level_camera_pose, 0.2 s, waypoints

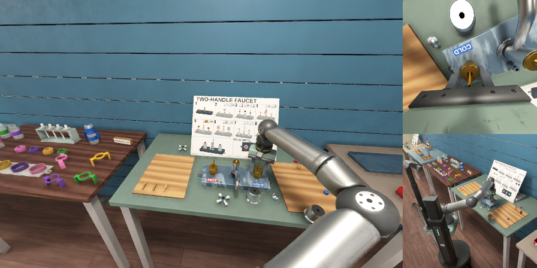R 270 521 574, 0 100 0, -90 0 43, 42. Base. Camera 594, 0 49 87, 100 0 0
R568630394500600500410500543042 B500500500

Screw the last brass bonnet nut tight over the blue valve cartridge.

R568630394499600500439500580032
